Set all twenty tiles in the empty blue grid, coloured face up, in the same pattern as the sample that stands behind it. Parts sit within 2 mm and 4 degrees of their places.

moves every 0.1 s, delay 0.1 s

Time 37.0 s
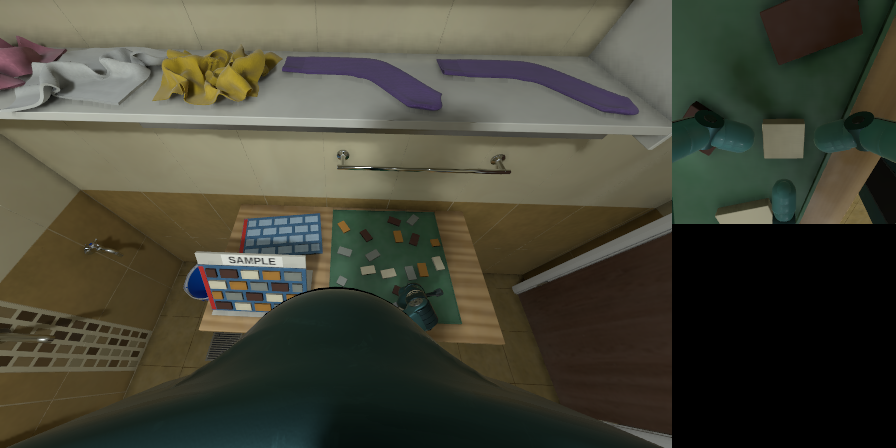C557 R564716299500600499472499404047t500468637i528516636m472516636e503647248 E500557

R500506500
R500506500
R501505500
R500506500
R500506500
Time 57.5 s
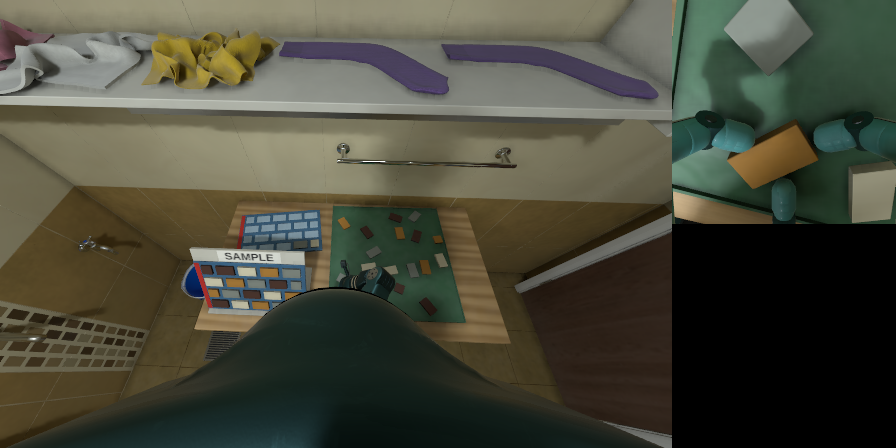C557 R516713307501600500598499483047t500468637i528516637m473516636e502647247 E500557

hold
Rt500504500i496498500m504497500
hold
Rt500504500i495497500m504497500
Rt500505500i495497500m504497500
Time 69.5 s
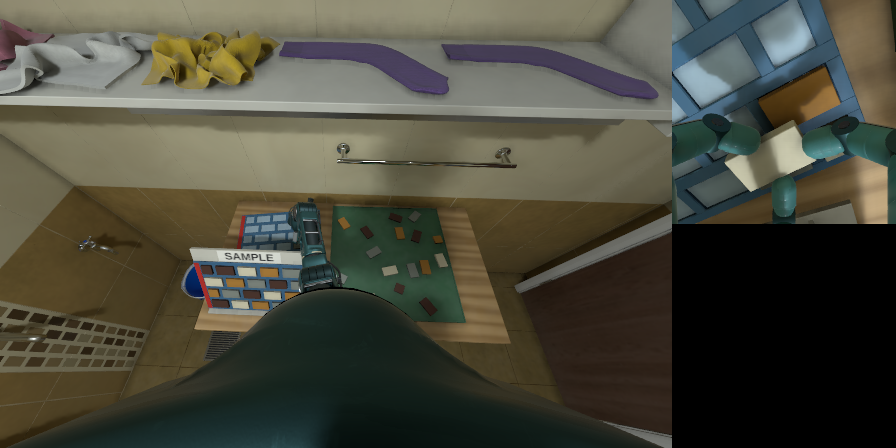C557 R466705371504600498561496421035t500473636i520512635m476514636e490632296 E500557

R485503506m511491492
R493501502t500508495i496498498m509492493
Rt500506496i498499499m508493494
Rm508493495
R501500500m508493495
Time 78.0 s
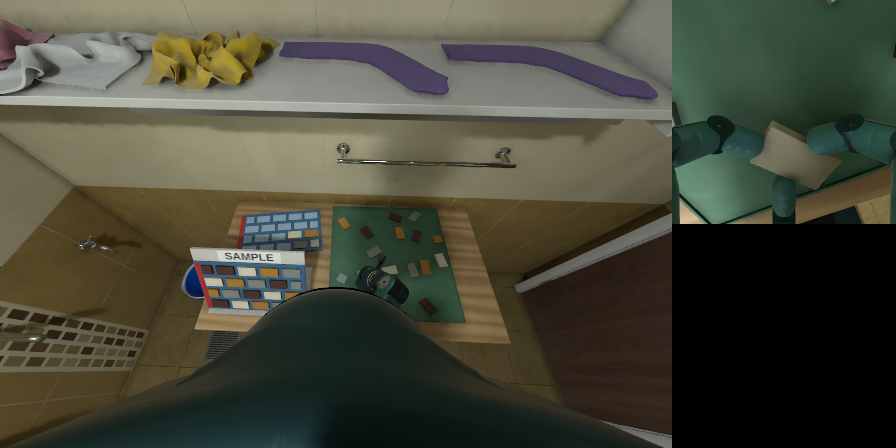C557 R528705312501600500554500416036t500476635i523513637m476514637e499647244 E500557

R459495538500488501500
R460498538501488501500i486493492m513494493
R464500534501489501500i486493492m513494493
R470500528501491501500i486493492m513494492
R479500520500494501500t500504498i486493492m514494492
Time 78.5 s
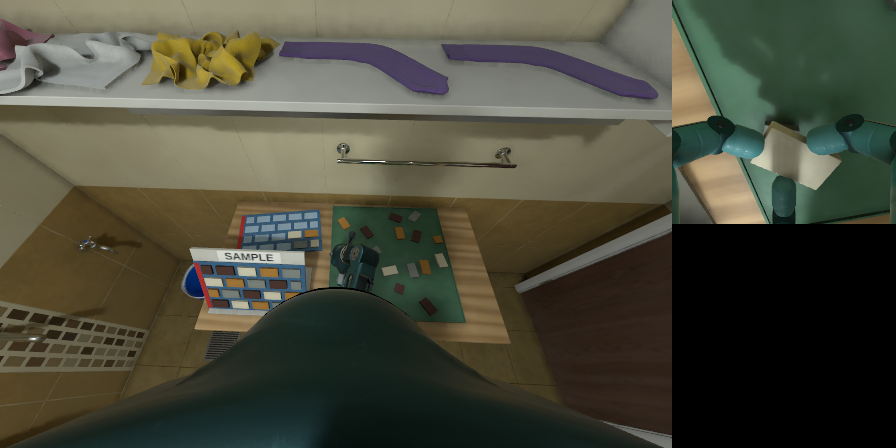C557 R508702331501600500571499430036t500476635i523513637m476514637e504647255 E500557

R487500513500496501500i486493492m514494492
R494500506i486493492m514494492
Ri486493491m514494492
R500499500501500500500i486494491m514494492
Ri486494492m514494492
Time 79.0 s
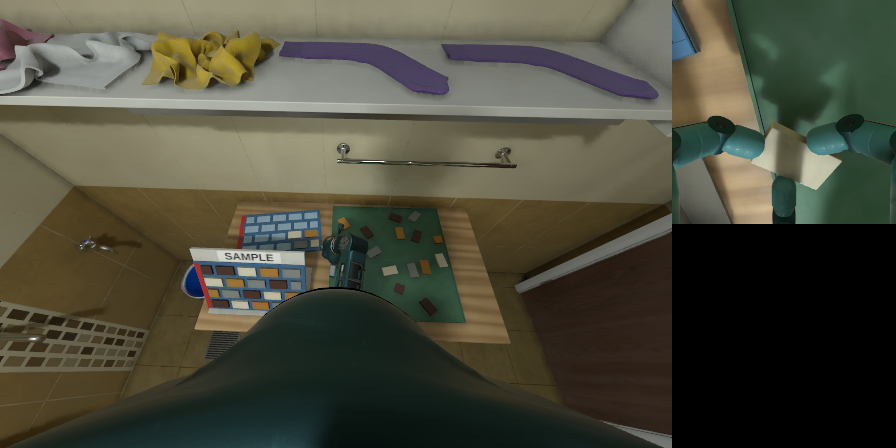C557 R501702337500600500575500434036t500476635i523513637m476514637e504646260 E500557

Ri486494492m514494492
Ri486494492m514494492 B501500500
Ri486494492m514494492 B510500500
Ri486494492m514495492 B523500500
Ri485494492m514495492 B533500500
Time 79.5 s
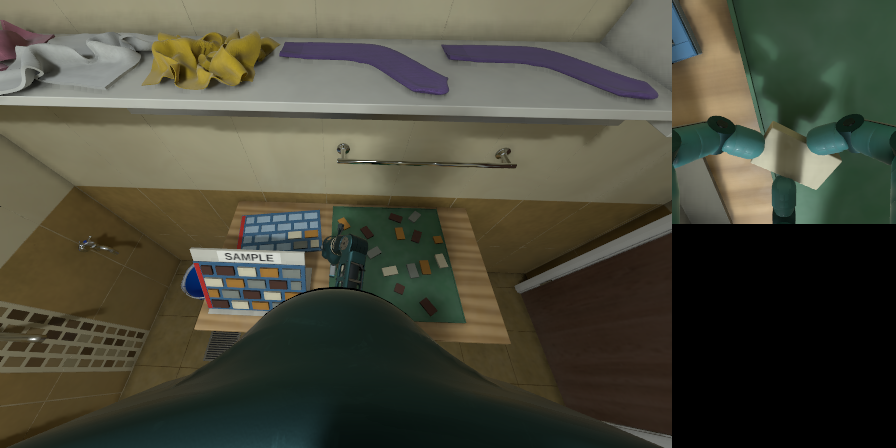C557 R501702338500600501575500434036t500476635i523513637m476514637e504647261 E500557

Rt500503499i485494492m514495492 B531500499
Ri485494492m514495492 B519500499
Ri485494492m514495492
Ri485494492m515495492
Ri485494491m515495491
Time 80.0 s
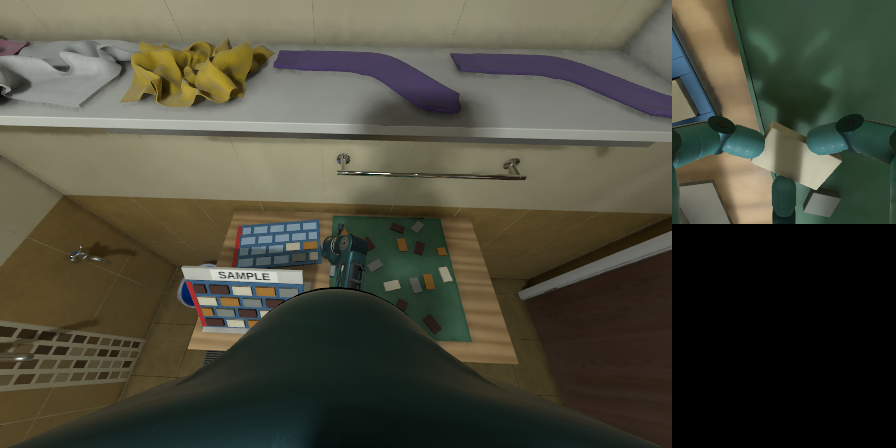C558 R501703336500600500575500434036t500476635i523513637m476514637e504646257 E500557

Ri485494491m515495491
Ri485495492m514495492
Ri485495492m514495492
Ri485495491m515495491
Ri485494491m515495492
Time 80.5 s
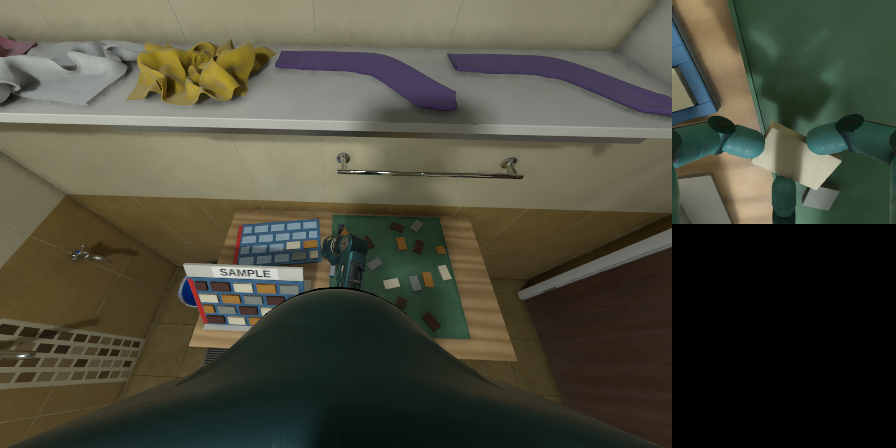C558 R501702337500600500575500434036t500476635i523513637m476514637e504646259 E500557

Ri485495491m515495492
Ri485495491m515495492
R498501503500499500500i485495491m515495492
R491501506500497500500i485495491m515495492
R481500509500493500500i485495491m515495491
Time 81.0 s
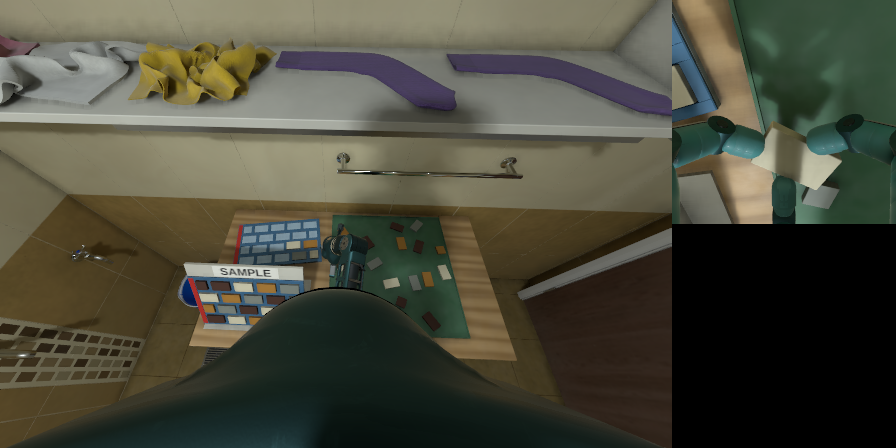C557 R501702338500600501576500435036t500476635i523513637m476514637e504646260 E500557

R469499513500489500500i485495491m515496491
R460499517499485500500i485495491m515496491
R455500520499483500500i485495491m515496492
R453500521500483501500i485495491m515496492
R452500520500483501500i485495491m515496491
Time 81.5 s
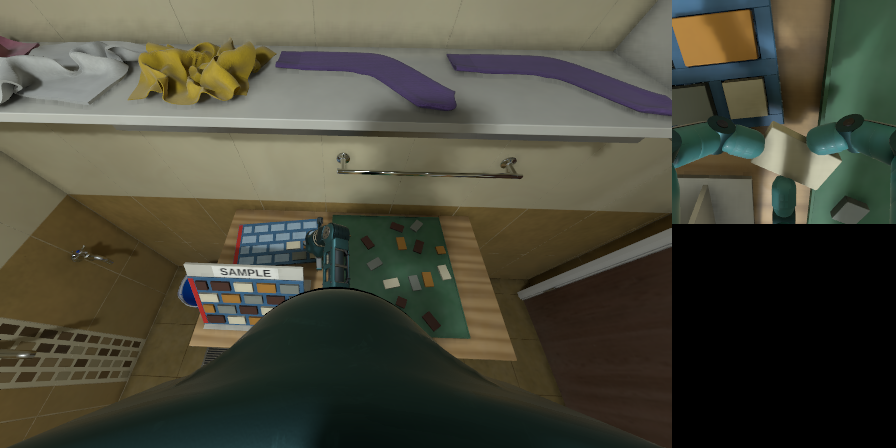C557 R487702344501600500587499450036t500476635i523513637m476514637e501644271 E500557

R451499517500483501500i485495491m515496491
R450499513500483501500t500502499i485495491m515496491
R449500508500483501500i485495491m515496491
R449502501500484501500i485495491m515496492
R449504495501485501500i485495491m515496492
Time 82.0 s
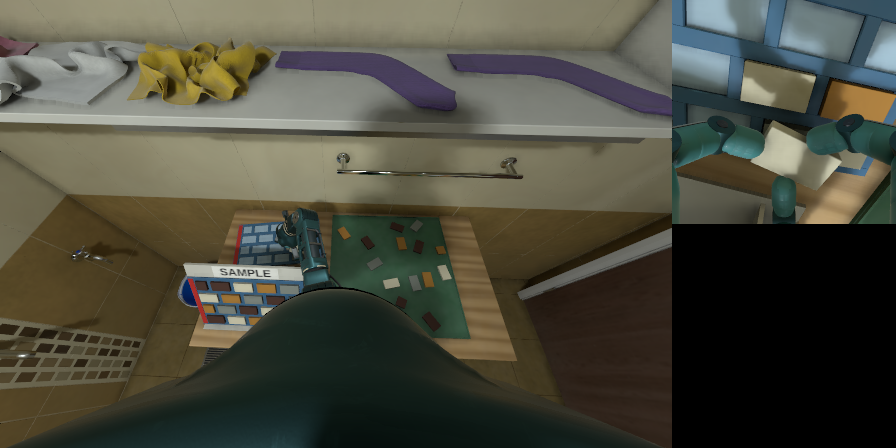C557 R457702353500600499598500483036t500476635i523513637m476514636e492637287 E500557

R450506489501487501500i485495491m515496492
R452507486500489500500i485495491m515496492
R458507486500491500500t500502500i485495491m515496492
R466506488500493501500i485495491m515496492
R477505491500496501500i485495491m515496492
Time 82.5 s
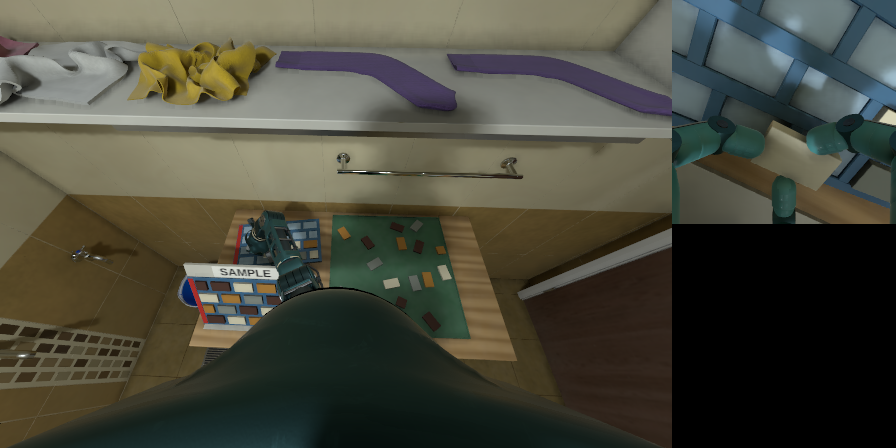C557 R432706347501600500600499505036t500476635i523513637m476514636e479631292 E500557

R487503495500498501500i485495491m515496492
R495501498i485495491m515496492
Ri485495491m515496492
Ri485495491m515496492
R500500500i485495491m515496492
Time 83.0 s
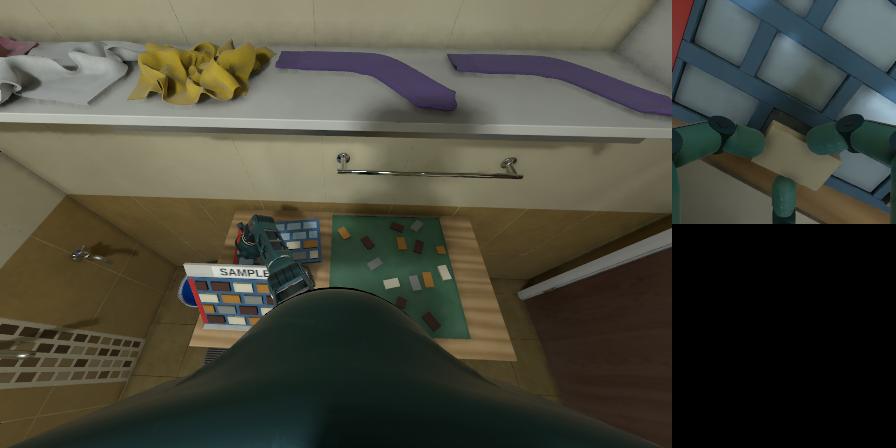C557 R425707345500600500600500510036t500476636i523513637m476514636e475630292 E500557

R500501500i485495491m515496492
R500504501500499499500i484496491m515496492
R500507501i484496491m515497492
R499508500i484496491m515497492
R500508500i484496491m515497492
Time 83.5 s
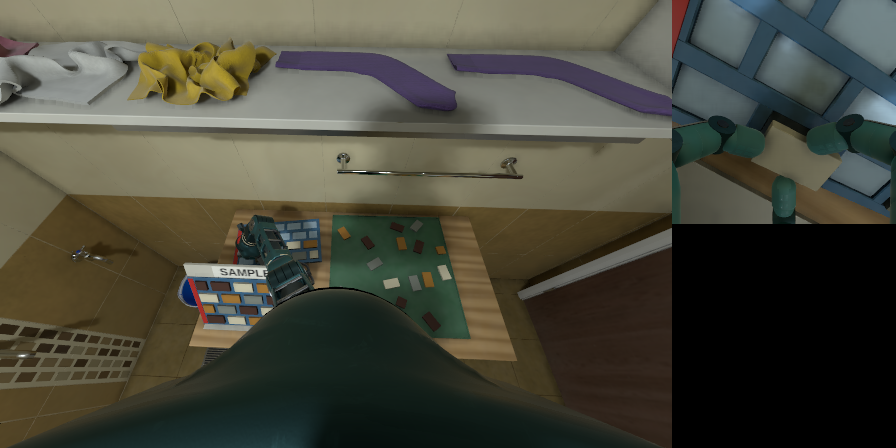C557 R425709345500600500599500510036t500476636i523513637m476514636e474628294 E500557

R500506500i484496491m515497492
R500505500i484496491m515497492
R500503500t500501499i484496491m515497492
R500502500i484496491m515497492
Ri484496491m515497492
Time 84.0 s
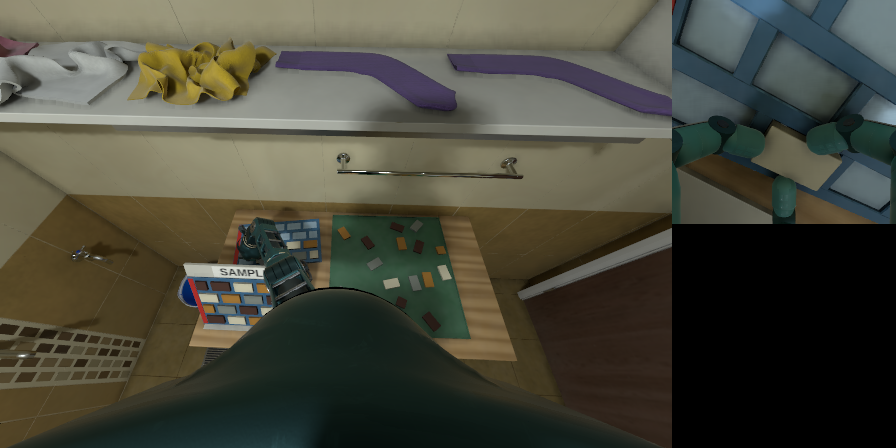C557 R425712345500600500599500510036t500476636i523513637m476514636e473627295 E500557

Ri484496491m515497492
Ri484496491m515497492
Ri484496491m515497492
Ri489497494m510497495
Rt500501500i497499499m503499499
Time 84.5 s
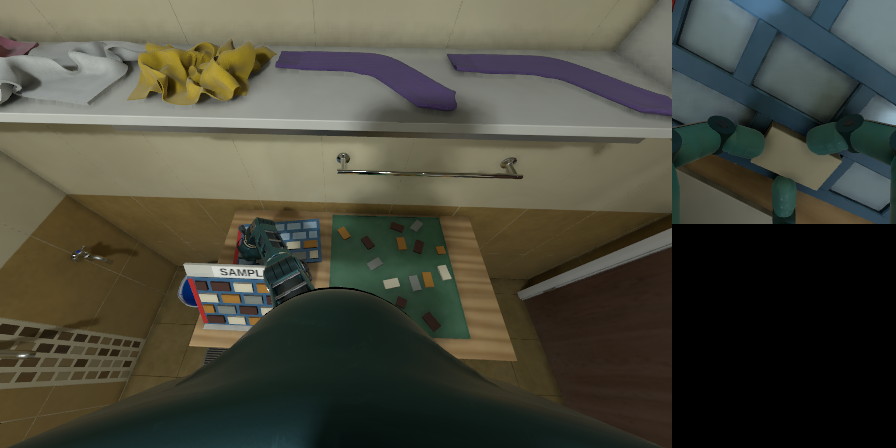C557 R425712345500600500599500510036t500476635i523513637m476514636e473627295 E500557

Rt500499500i501500500m499500500
Rt500498500i501501500m499501500
Rt500497500i502501500m498501500
Rt500497500i503502500m497502500
Rt500496500i504502500m497502500
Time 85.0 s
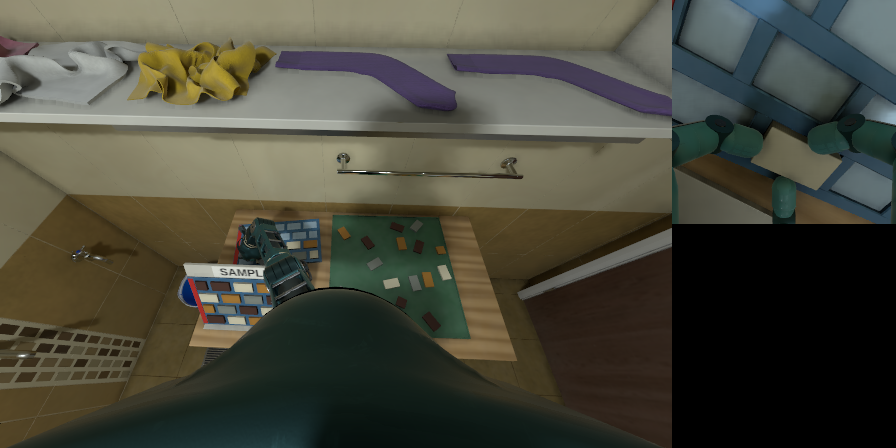C557 R425712345500600500599500510038t500475635i524514637m475514637e473627295 E500557

Rm498501500
hold
hold
R500499500
R500495500
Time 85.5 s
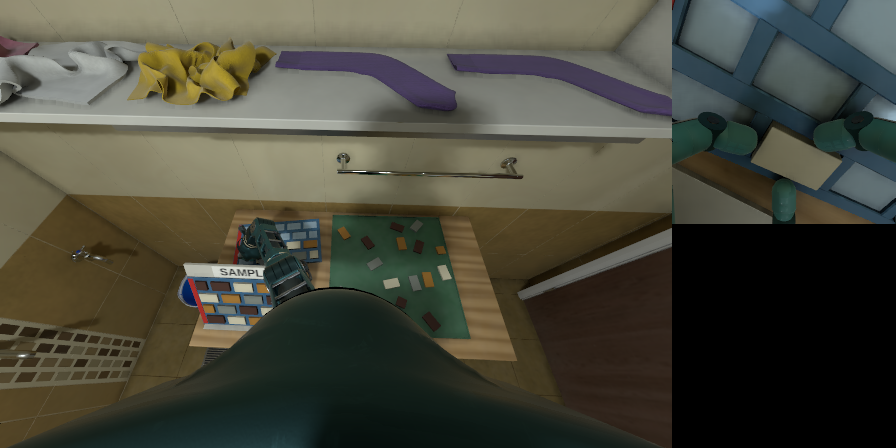C557 R425712345500600500599500510046t500470635i528516637m472516637e473627295 E500557

R502490500500499500500t500499501
R507485501500498500500
R516484501500496500500t500498501
R529484503500493500500i500500499
R541487503500491500500
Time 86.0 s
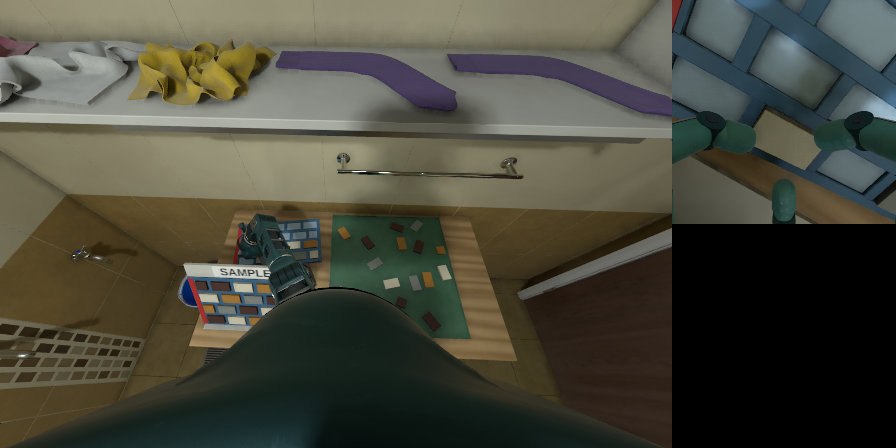C557 R428707345500600500599500514047t500469636i528516637m472516637e477630292 E500557

R551493503500491500500
R556498501499493500500
R558500498499498499500
R558500495500503499500
R557500492500508499500
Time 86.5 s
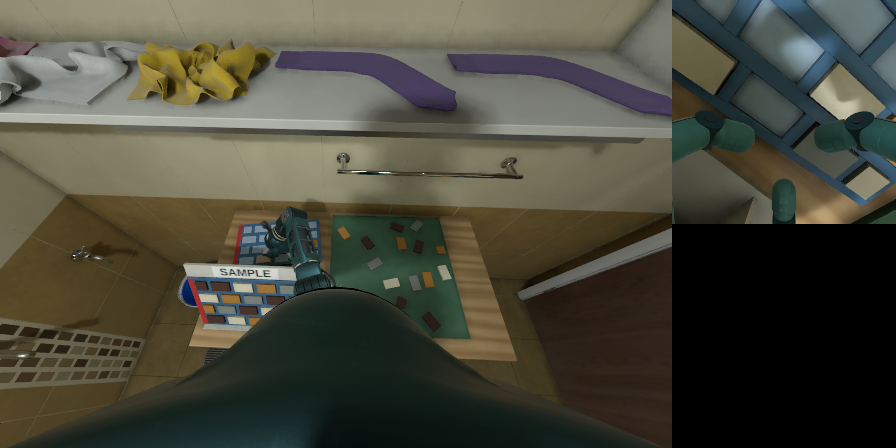C557 R454703346499600500597500526047t500468636i528516636m472516637e490636288 E500557

R556500488499512499500
R555501485499514499500
R554501481500514500500
R552501476500513500500
R549502470500510499500
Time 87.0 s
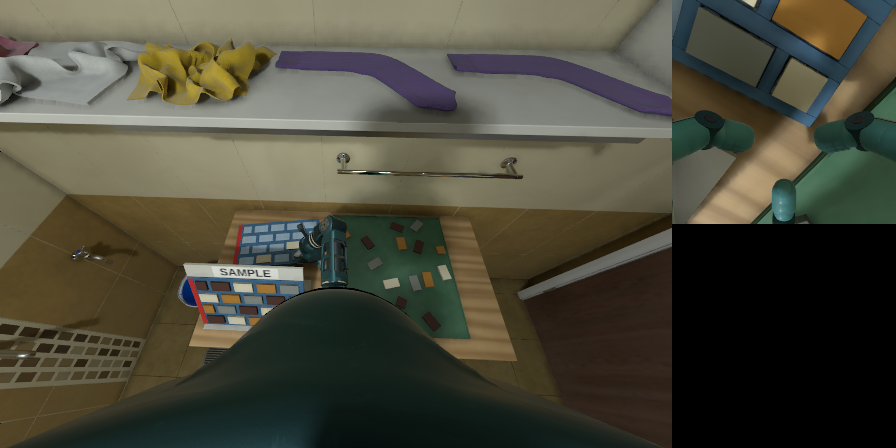C557 R481703341499600500600501508047t500468636i528516636m472516637e502643274 E500557

R542504463500506499500
R534505458500501499500
R523505458499496499500
R513504463499493499500
R506503474500494499500
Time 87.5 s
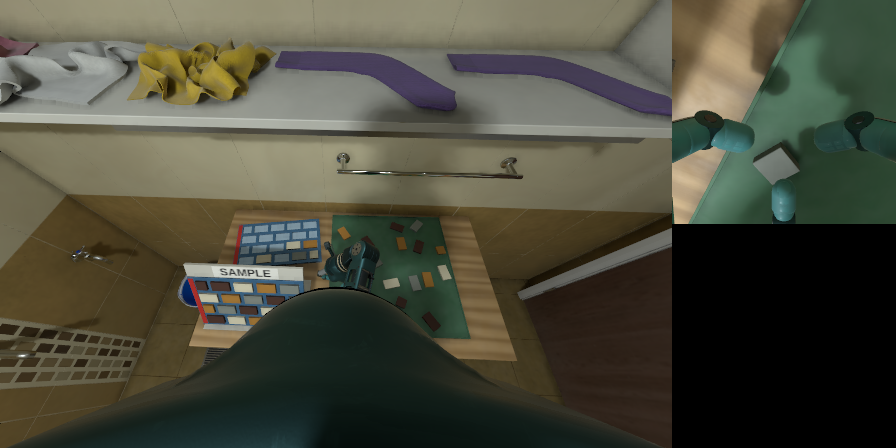C557 R505705320499600501600501498047t500468636i528516636m472516637e504647256 E500557

R503502484500496499500
R501501493
hold
hold
R500508500499500500500
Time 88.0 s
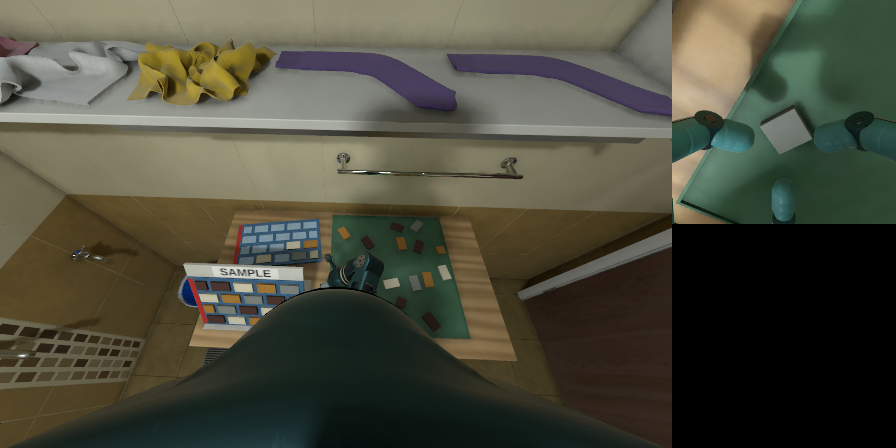C557 R507706312500600501600500504047t500468636i528516636m472516637e503647250 E500557

R501515499
R501515499499500499500
R500512500
R500509500
R500507500
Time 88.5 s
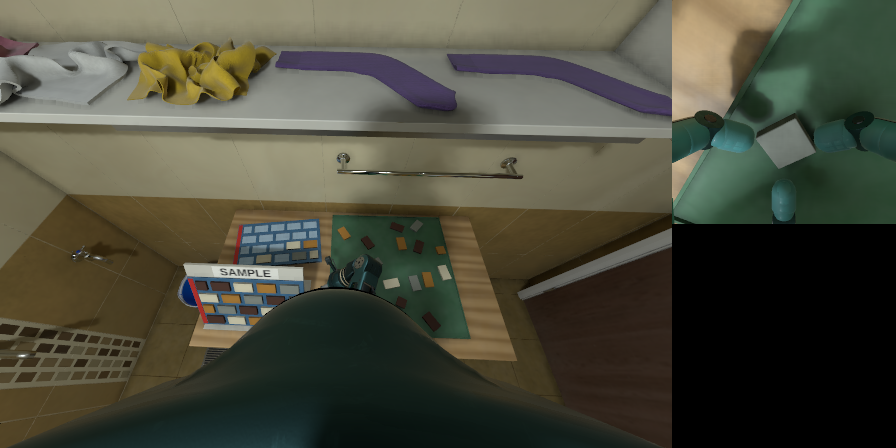C557 R507711312501600499600499505047t500468636i528516636m472516637e503647251 E500557

hold
hold
hold
Rt500504500i496498500m504498500
hold
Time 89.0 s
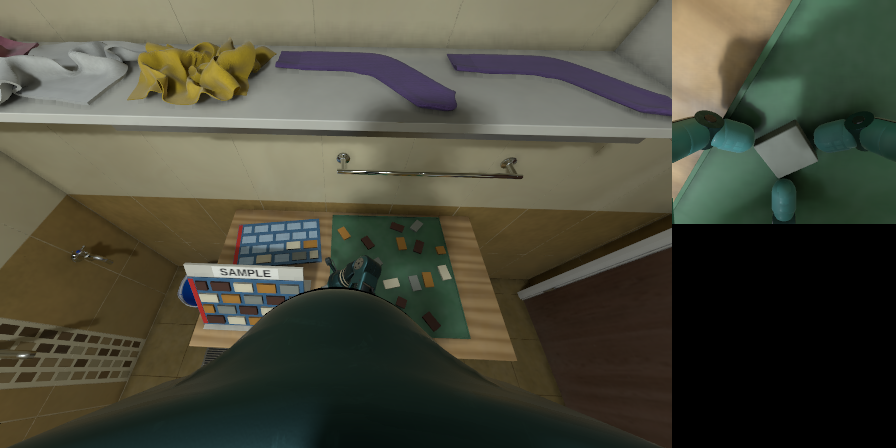C557 R507713312501600499600499504047t500468636i528516636m472516637e503647251 E500557

Ri496498500m505497500
Rt500505500i496498500m505497500
Ri496498500
Rt500501499i499499499m502499498
Rt500503497i495497497m507496496
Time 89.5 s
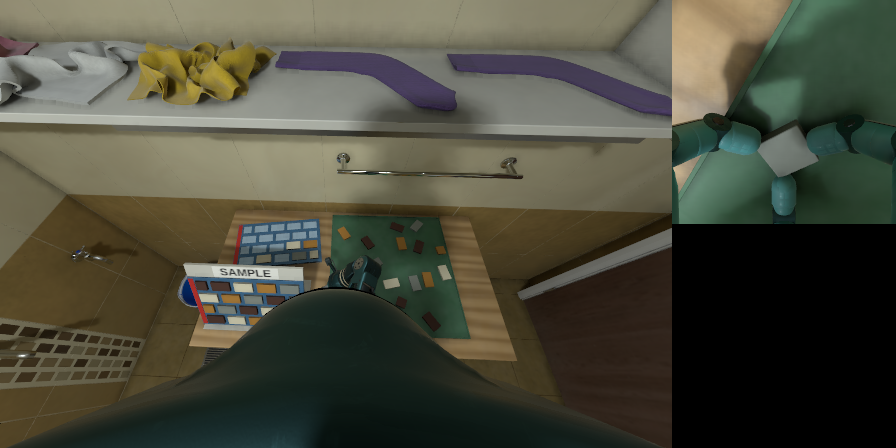C557 R507713312501600499600500505037t500473637i523513637m477513637e503647251 E500557

Rt500507495i491495494m511494493
Rm510494494
hold
hold
R500496500m511493493
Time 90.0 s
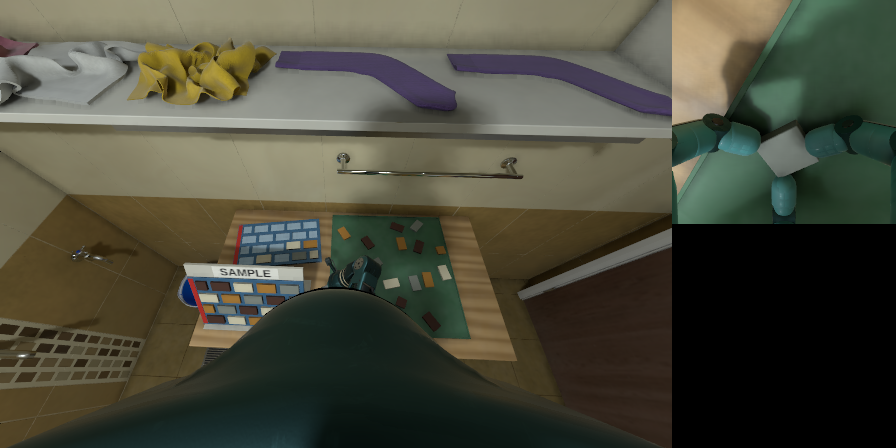C557 R507713312501600499600499504036t500473636i522513635m477513637e503647251 E500557

R500491501t500508496
R498486504500502500500
R497483510500505500500i491495496
R494483520500509501500t500508495i491495495
R490485530500513501500
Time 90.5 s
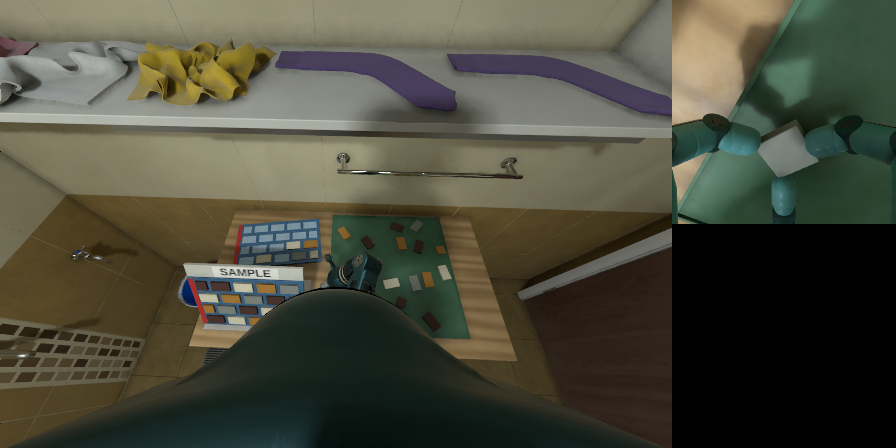C557 R506708314501600499600499501036t500473636i522513635m477513637e503647252 E500557

R486490537500516500500
R483494542500518500500
R481497544500519500500
R478499543500520501500
R476499543500520501500
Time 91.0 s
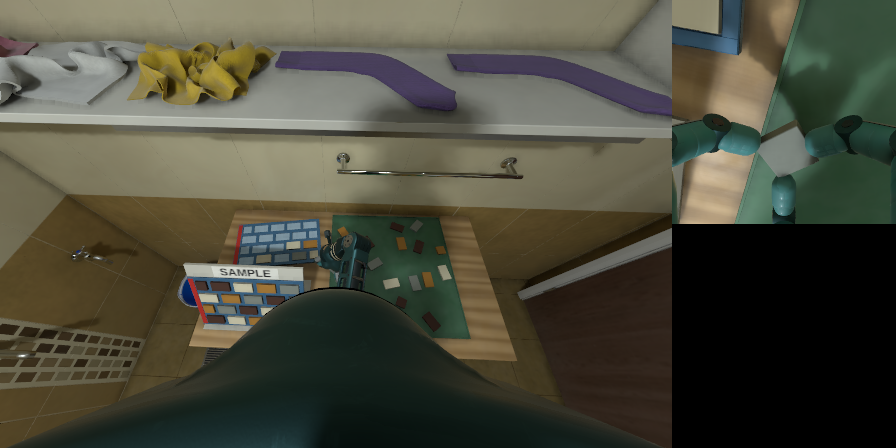C557 R499703333500600498596499472036t500473636i522513635m477513637e505646264 E500557

R476500543501519500500m512492492
R476501543501519500500
R477502542501520500500
R478504542501520500500
R478506541501519500500m511492492
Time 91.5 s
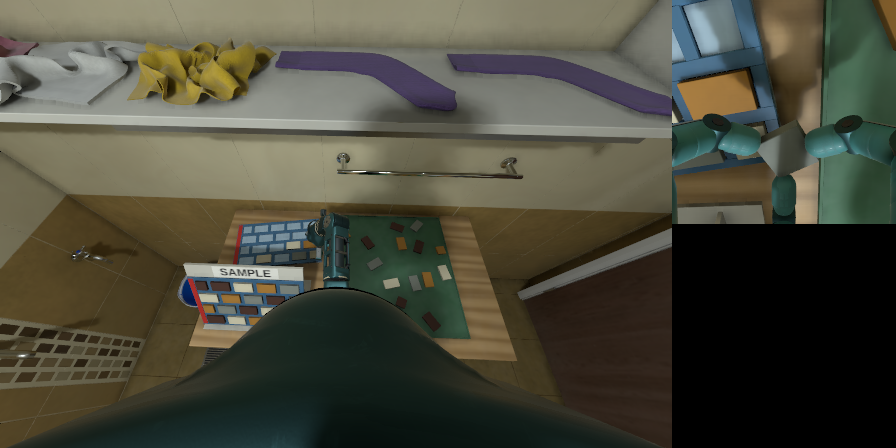C557 R486703356499600497580499440036t500473636i522513635m477513637e501641281 E500557

R481506537501517500500m511492492
R484506531501514500500m511492492
R489505521501510500500i491495496m511492493
R494503513501506500500m511492493
R498501506501503500500m511492492
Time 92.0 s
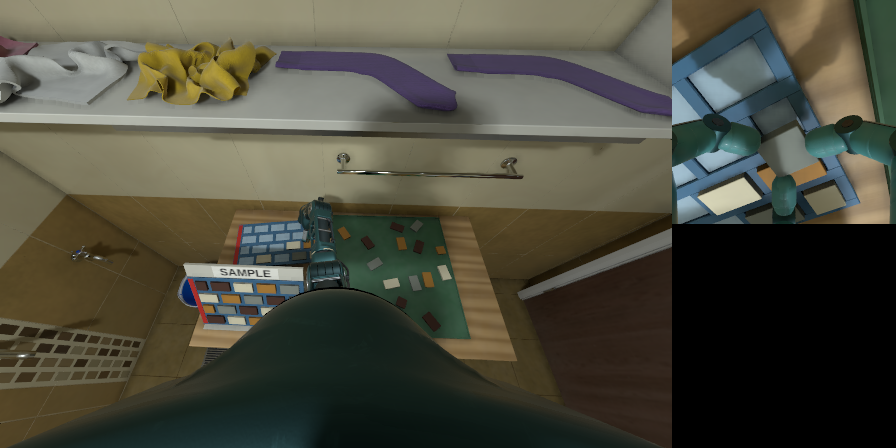C557 R476707373499600498560499420036t500473636i522513635m477513636e496631297 E500557

Rm511492492
R500500500m511492492
Rm511492492
R500501500m511492492
R500505500499499500500m511492492
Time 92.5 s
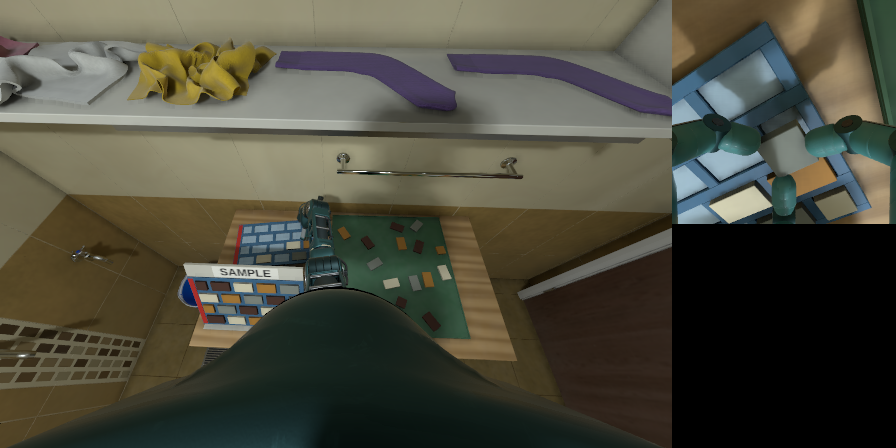C557 R475707375499600498557499418036t500473636i522513636m477513636e495630299 E500557

R500508500497499500500m511492493
R500509500m511491493
R500508500m511491492
R500507499m511491492
R500505500m511491492
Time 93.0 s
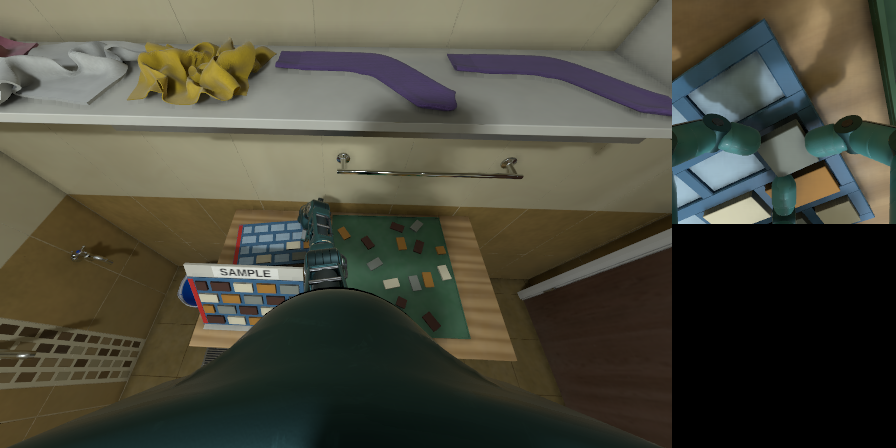C557 R475710375499600496558497419036t500473636i522513636m477513637e494627302 E500557

R500503500m511491492
R500502501m511491492
Rm511491493
Rm511491493
Rm511491492
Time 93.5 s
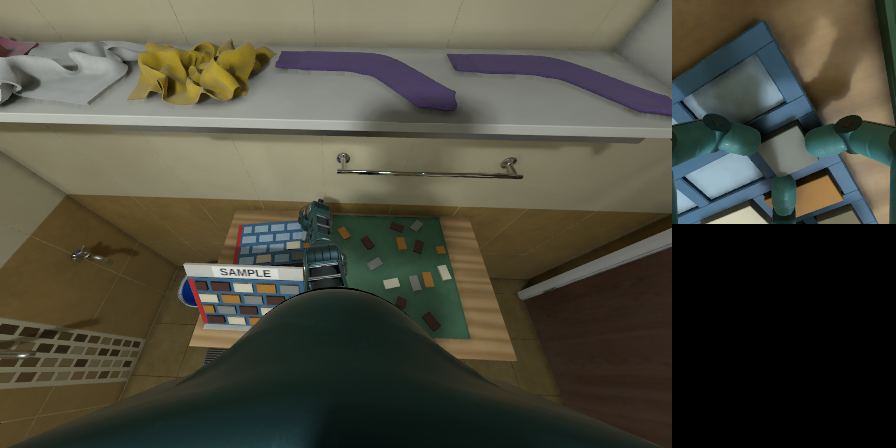C557 R475712375499600496558497419036t500473636i522513636m477513637e494626304 E500557

Rm511491492
Rt500506497i493496497m508493495
Rt500502499i498499499m503498499
Rt500499500i501500500m499500500
Rt500498500i501501500m499501500
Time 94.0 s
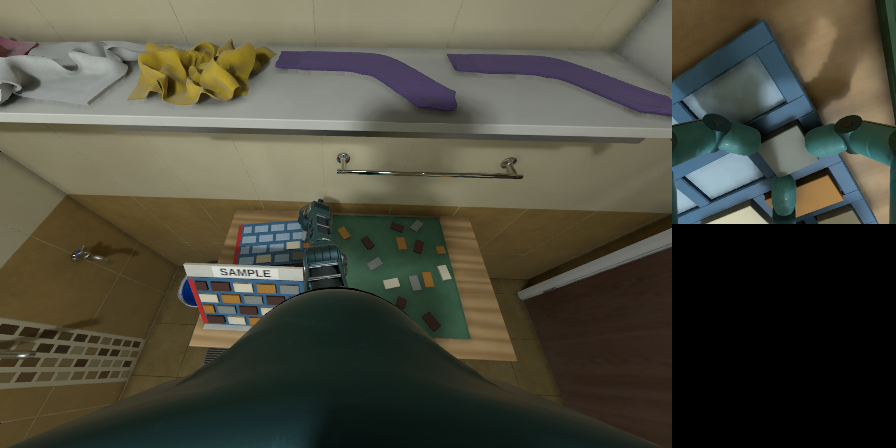C557 R475712375499600496558497419036t500473636i522513636m477513637e494626304 E500557

Rt500498500i502501500m498501500
hold
hold
R500496500
R501491499t500498500i502501500m497501500
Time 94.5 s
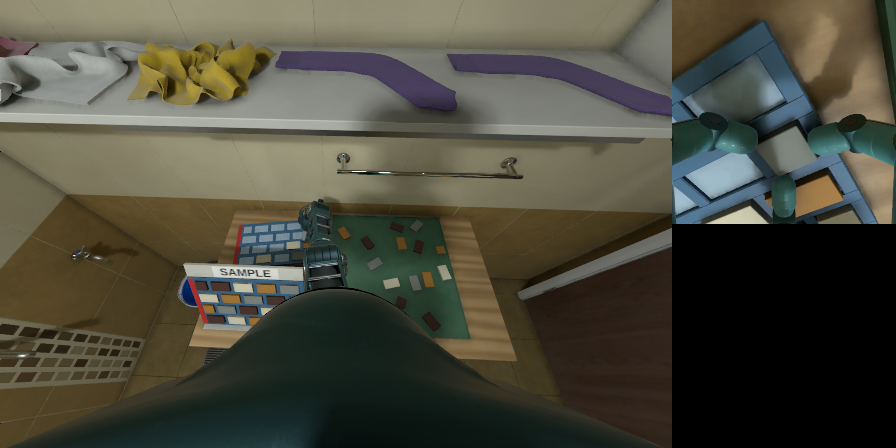C557 R475712375499600496558497419040t500471636i524514636m476514637e494626304 E500557

R504486496t500497500i503502500m497502500
R510483492
R520484484500499500500t500499500
R528486477
R536492471500499500500
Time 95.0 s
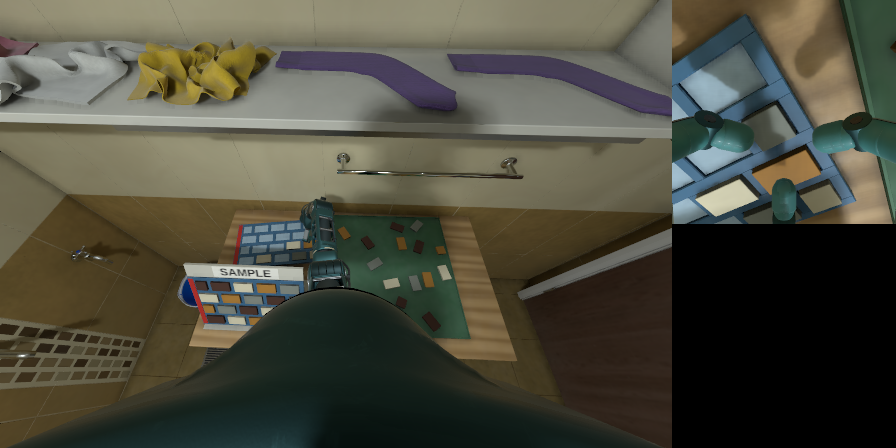C557 R480705371499600496559498419047t500468636i527516636m472516637e497633295 E500557

R541497468
R543500466500499500500
R543501465
R543501466500499499500
R543501466
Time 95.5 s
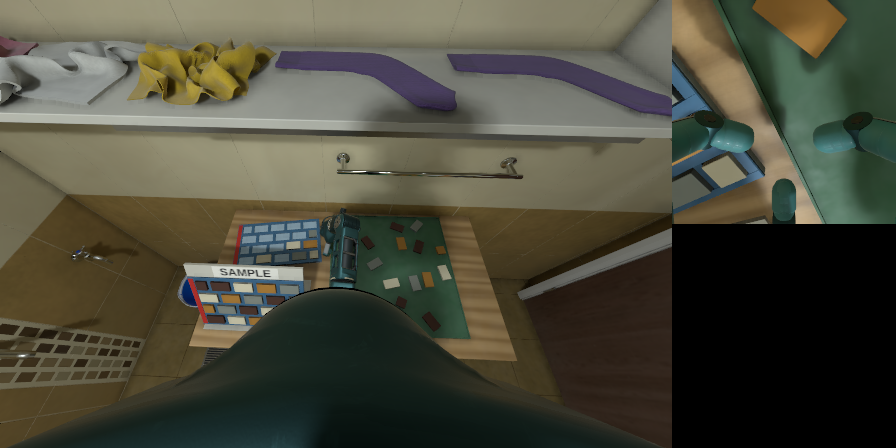C557 R501703355498600497560499420047t500468636i527516636m472516637e505642276 E500557

R542501466499499500500
R542501466499498500500
R542500467
R542500466500499499500
R543501466500499499500
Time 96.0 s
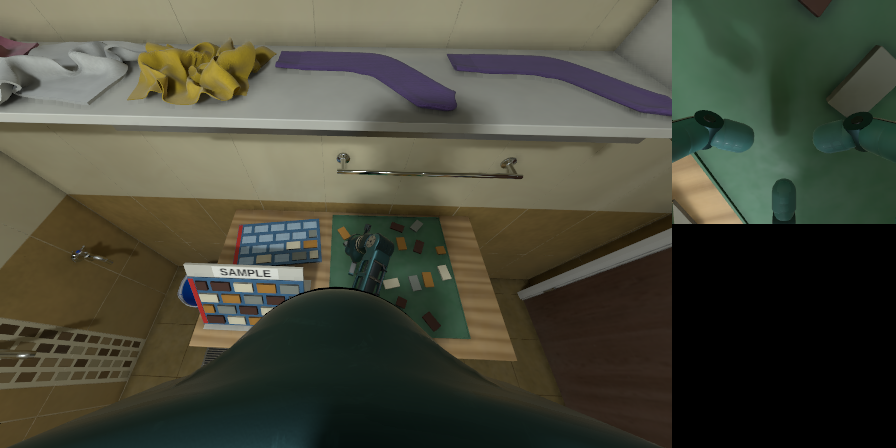C557 R523703337498600498562499421047t500468636i527516636m472516637e509646264 E500557

R543501466
R543500467500499499500
R543500467
R542501466499499499500
R542501466499499499500
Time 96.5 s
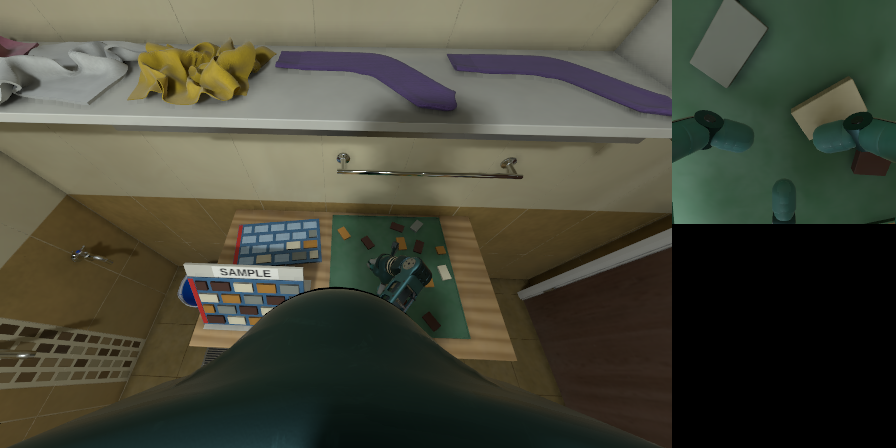C557 R546703319499600500563500422047t500468636i527516636m472516637e512646258 E500557

R543501467499499500500
R544501467499499500500
R544503466500499499500
R542504466500499499500
R537504470499499499500
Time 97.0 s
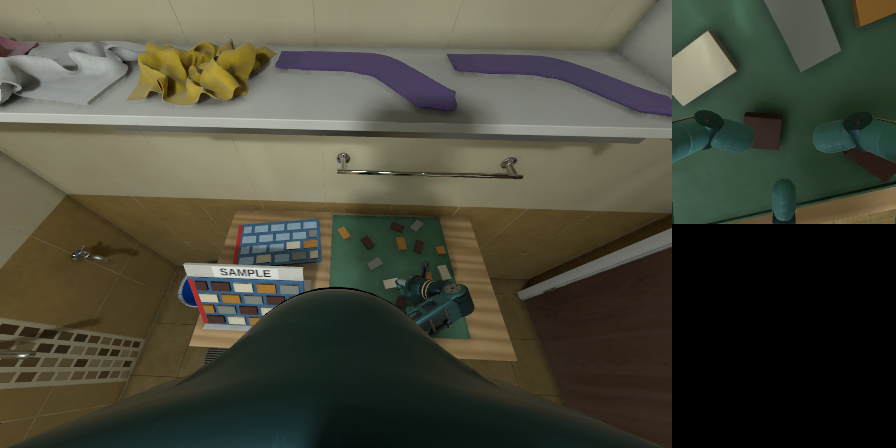C557 R569704301499600500565501424047t500468636i527516636m472516637e522644257 E500557

R531503476499499499500
R522503483
R514502489
R507501495
hold
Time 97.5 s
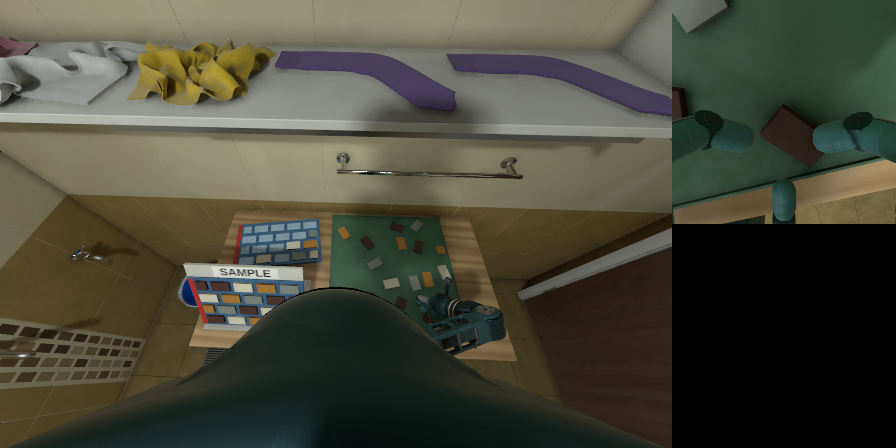C557 R584706289500600500566500425047t500468636i527516636m472516637e532641257 E500557

R500500500500500500500
hold
R499501500
R499507501
R498513501
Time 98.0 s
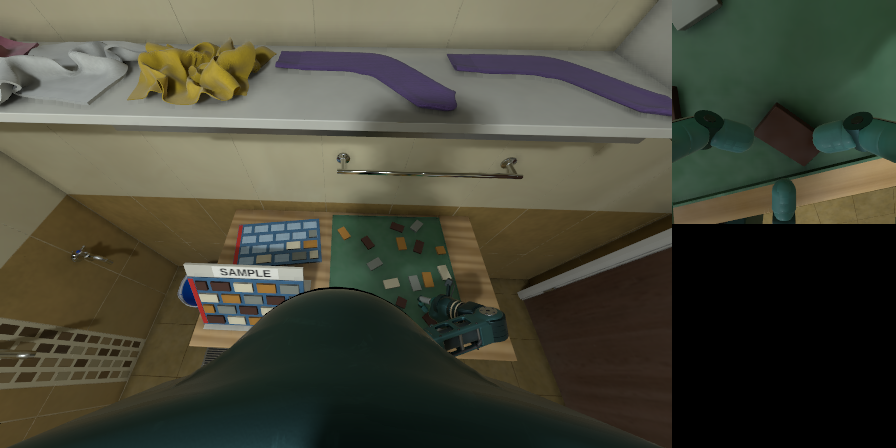C557 R584706289500600500566500425047t500468636i527516636m472516637e533641257 E500557

R498514500
R499512500
R500509500
R501506500
hold
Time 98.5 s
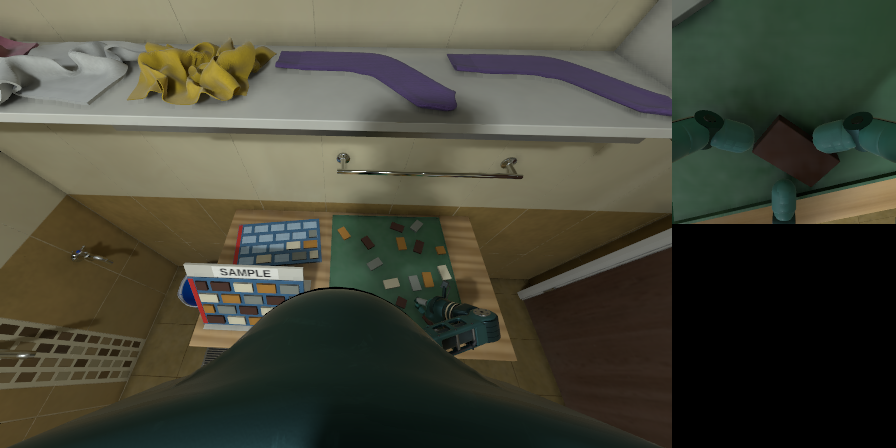C557 R584712289500600500566500425047t500468636i527516636m472516637e534641257 E500557

R500501500
hold
Rt500504500i496498500m504498500
hold
Ri496498500m505497500
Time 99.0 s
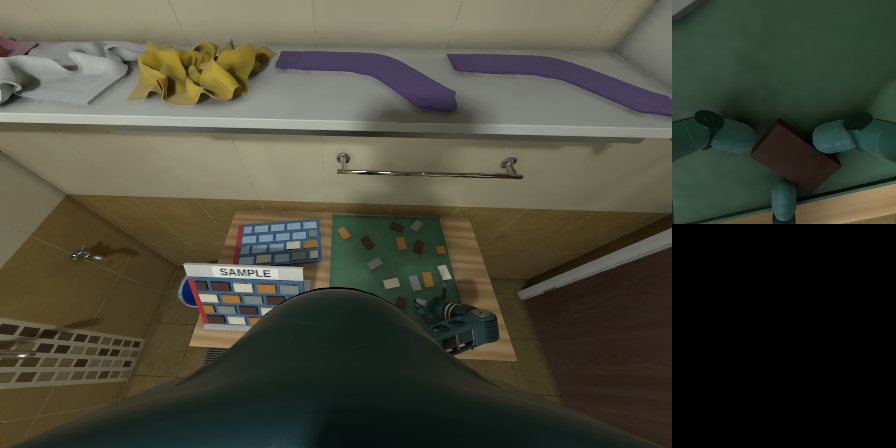C557 R584713289500600500566500425046t500469636i527515636m473516637e534641257 E500557

Rt500505500i496498500m505497499
Ri500500501m500500499
Rt500499500i499500500m501499499
Rt500501499i495497497m506497497
Rt500504497i491495495m510495495
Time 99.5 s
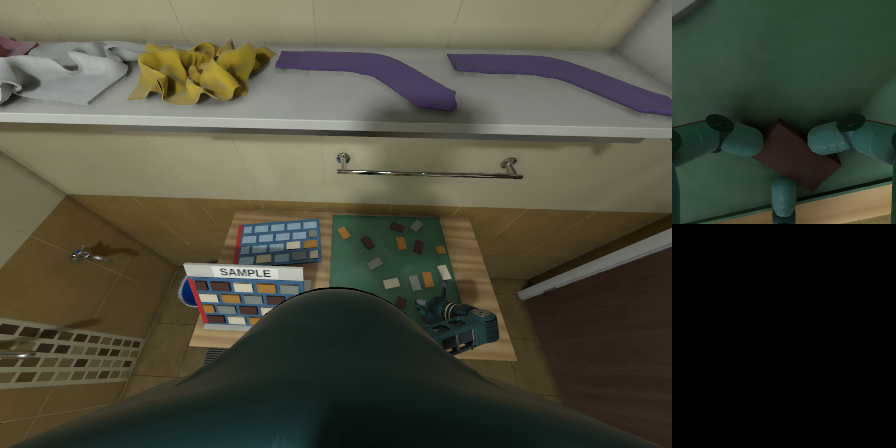C557 R584713289500600500566500425038t500474637i524514637m476514637e534641257 E500557

Rt500502498i494497497m507496497
Ri493496497
Rt500502499i492495496m508495496
Rt500503499i491495495m510495495
hold
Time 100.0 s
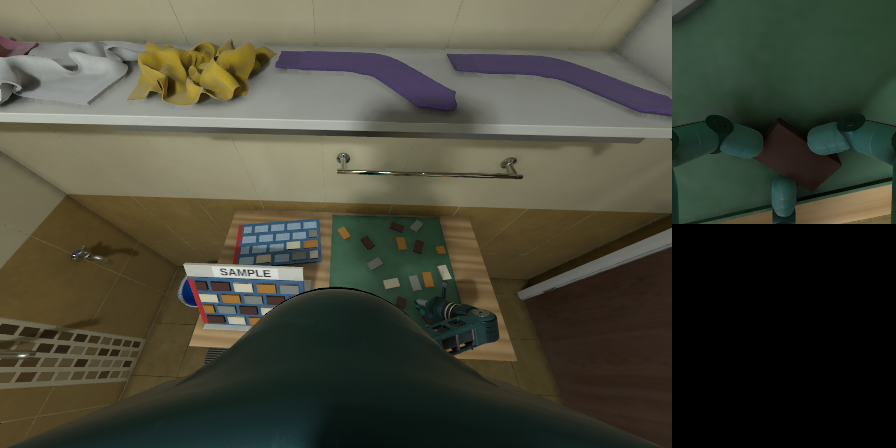C557 R584713289500600500566500425037t500475635i524514637m476514637e534641257 E500557

R500498500
R500494500
R497488500
R492484501
R483483504500502500500
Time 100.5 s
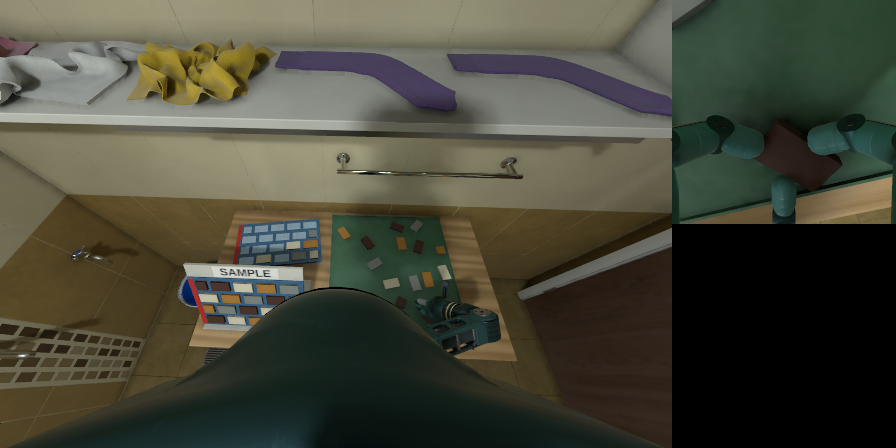C557 R583711289500600500566500425037t500475635i524514637m476514637e533641257 E500557

R472484507500504500500
R462487509500505500500
R455490510500505500500t500503498i490494494m510494494
R452493511500506500500i489494493m511493493
R451497511500506500500t500504498i488493493m513493493
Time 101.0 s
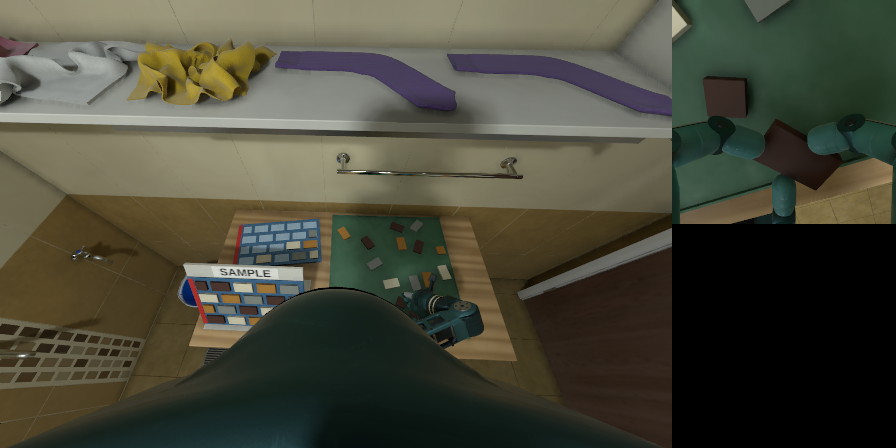C557 R568703293500600500560500420036t500476635i524514637m476514637e517646253 E500557

R454499510501506500500t500503499i489494494m511494494
R460500509501505501500t500502499i490495495m510494495
R470500507500504501500i491495495m509495495
R480500504500503500500
R489500502
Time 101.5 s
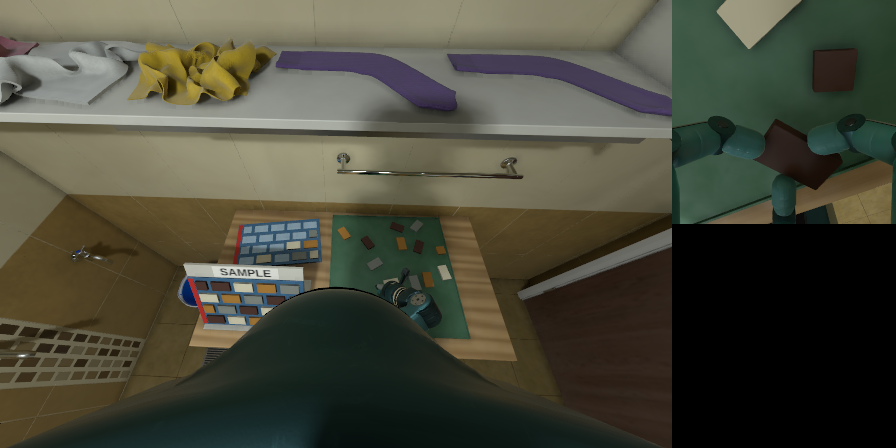C557 R546702298500600500552500415036t500476635i524514637m476514637e500647246 E500557

R495500501
hold
hold
hold
R501501500
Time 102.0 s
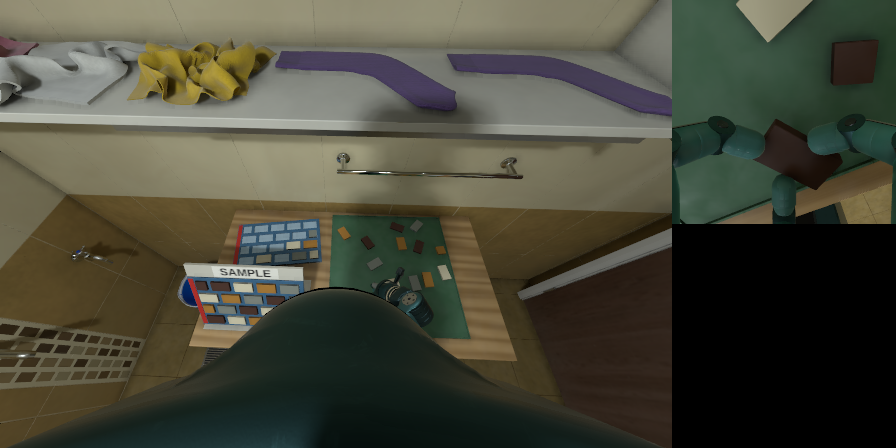C557 R542702298500600500551500414036t500476635i524514637m476514637e498647244 E500557

Re501495501
Re500489500
Re500485500
Re500486500
R500499500e500488500
